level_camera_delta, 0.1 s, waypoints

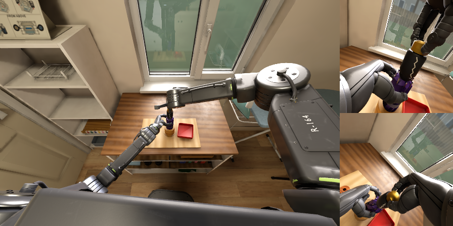R 0 495 411, 0 100 0, -12 1 99, 22, tips 14 22 104, 20 56 105, 5 57 105, -8 33 53, -18 33 48. L -7 599 410, 79 50 35, 40 0 -92, 40, tips 13 -10 104, 20 -64 106, 6 -64 105, -8 -36 47, -18 -35 43. Base. Head 5 52. Camera 761, 0 79 61, 100 0 0

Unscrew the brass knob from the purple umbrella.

R500499500500444500485t500515496i499492498m500493498r500500498l501501499 L500500499500500500485t502471493i499515496m500513496r500501501l500500500 B500499500 E495500
